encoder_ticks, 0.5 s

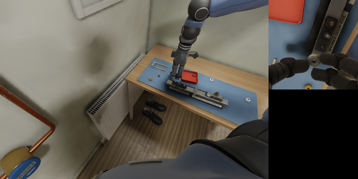R joints -38 123 32 130 -64 11 -1, 577 -392 106, 1 1 -100, -89 45 0, 9, tips 0 -19 159, 15 19 160, -15 7 158. Torso joints 536. Base. Camera 140 -15 606, 60 -17 -78, -26 -96 1
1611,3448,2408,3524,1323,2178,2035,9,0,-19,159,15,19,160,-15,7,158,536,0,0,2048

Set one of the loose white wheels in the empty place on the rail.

1626,3425,2404,3550,1300,2175,2220,0,0,-16,157,15,15,158,-15,7,158,536,0,0,2048
